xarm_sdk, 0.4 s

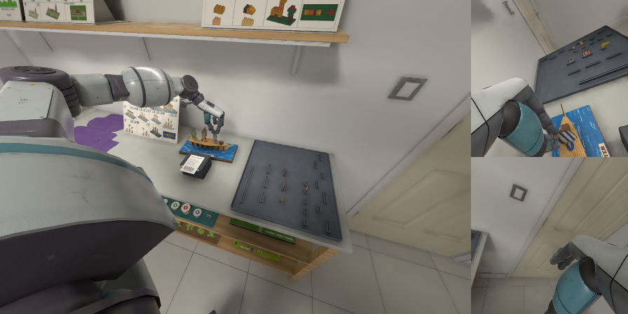R 648 -246 496, 0 0 -100, 100 0 0, 119, tips 21 -14 152, 30 130 154, 6 130 155. L 581 660 148, 0 -3 -100, -73 69 -2, 0, tips 21 -43 153, 25 -65 155, 9 -55 80. Base. Head 48 44. Camera 175 61 640, 49 53 -69, 74 -68 0
right.set_servo_cartesian([648.2, -246.1, 496.1, -180.0, -0.1, 90.1])
right.set_gripper_position(850)
right.move_thumb(21.3, -13.6, 151.9)
right.move_index(30.0, 129.6, 153.6)
right.move_middle(5.7, 130.3, 154.5)
left.set_servo_cartesian([580.6, 660.4, 148.4, -178.9, -1.2, -133.5])
left.set_gripper_position(0)
left.move_thumb(21.0, -43.1, 153.4)
left.move_index(25.1, -64.6, 154.8)
left.move_middle(9.0, -55.3, 80.4)
base.move(0.0, 0.0, 0.0)
head.move(47.5, 44.0)

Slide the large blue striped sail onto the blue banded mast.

right.set_servo_cartesian([648.1, -246.2, 496.2, -180.0, -0.1, 90.1])
left.set_servo_cartesian([580.7, 660.3, 148.8, -178.9, -1.1, -133.5])
left.set_gripper_position(52)
left.move_thumb(20.8, -35.5, 153.4)
left.move_index(23.1, -75.2, 155.8)
left.move_middle(9.0, -54.3, 86.4)
base.move(0.1, 0.1, 0.0)
